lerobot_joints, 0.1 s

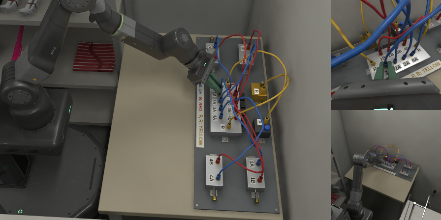R joints -13 42 90 -72 24 95, 725 46 870, 66 -25 -71, -35 -94 0, 11. Torso joints 329. Base. Camera 584 -811 1948, -3 57 -82, 100 5 0
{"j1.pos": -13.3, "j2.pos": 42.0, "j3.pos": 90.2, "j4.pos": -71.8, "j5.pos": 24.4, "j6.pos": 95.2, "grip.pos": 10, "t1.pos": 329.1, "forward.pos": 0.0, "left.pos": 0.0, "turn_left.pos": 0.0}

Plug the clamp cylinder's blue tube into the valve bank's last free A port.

{"j1.pos": -13.0, "j2.pos": 42.6, "j3.pos": 90.6, "j4.pos": -73.8, "j5.pos": 23.9, "j6.pos": 97.2, "grip.pos": 0, "t1.pos": 329.1, "forward.pos": 0.0, "left.pos": -0.1, "turn_left.pos": 0.0}
